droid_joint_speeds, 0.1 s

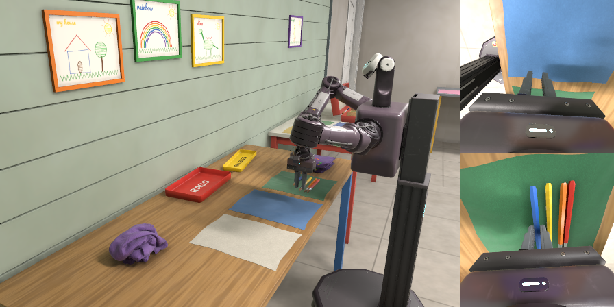R joints 115 11 -117 112 -61 14 98, 383 -8 814, 0 0 -100, -100 -1 0, 12. L joints 121 65 -112 144 -84 13 78, 303 224 869, 0 0 -100, 100 1 0, 19. Torso joints 612. Base. Camera -196 1641 1486, 49 -82 -31, -86 -51 0

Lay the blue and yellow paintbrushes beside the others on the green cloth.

[-0.01, 0.00, -0.02, 0.00, 0.01, -0.02, -0.01, 0.92, 0.00, 0.00, 0.00, 0.00, 0.00, 0.00, -0.01, 0.83, 0.000, 0.000, 0.000, 0.00]
